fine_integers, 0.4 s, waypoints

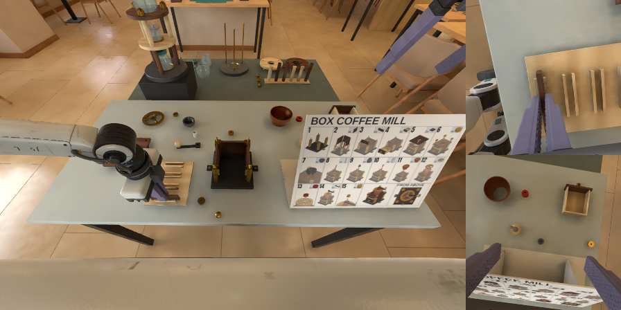R 520 -408 356, 27 0 -96, 0 -100 0, 128. L 343 222 38, -1 0 -100, 100 -1 -1, 7. Base. Head 0 54. Camera 143 0 540, 58 0 -81, 0 -100 0
52031,-40798,35623,31121,-12,4259,12800,34332,22212,3768,-22305,-22045,55,702,0,0,0,-15,9486

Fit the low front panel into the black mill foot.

52040,-40822,35594,31121,-12,4256,12800,34660,21242,10040,-22304,-22042,59,0,-1,0,-4,-18,9484
